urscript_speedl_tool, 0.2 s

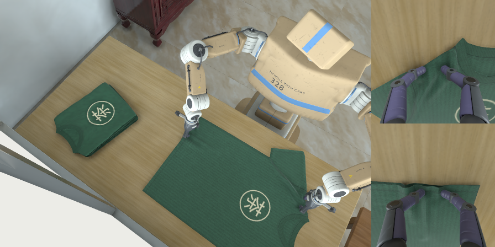R 35 1320 524, 0 100 0, 56 0 83, 33, tips 0 -26 146, 0 24 146. L 548 1320 174, 0 100 0, -56 0 -83, 31, tips 0 24 146, 0 -23 146. Base. Camera 2117, 1 92 39, 100 -1 0

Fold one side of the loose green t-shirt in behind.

speedl(in_tool([0.000, 0.000, 0.000, 0.00, 0.00, 0.00]), a=5) # right
rq_move(245) # right
set_thumb([0.000, 0.079, -0.025]) # right
set_index([0.000, -0.109, -0.035]) # right
speedl(in_tool([0.000, 0.000, 0.000, 0.00, 0.00, 0.00]), a=5) # left
rq_move(226) # left
set_thumb([0.000, -0.047, -0.014]) # left
set_index([0.000, 0.057, -0.016]) # left
set_base([0.000, 0.000, 0.00])
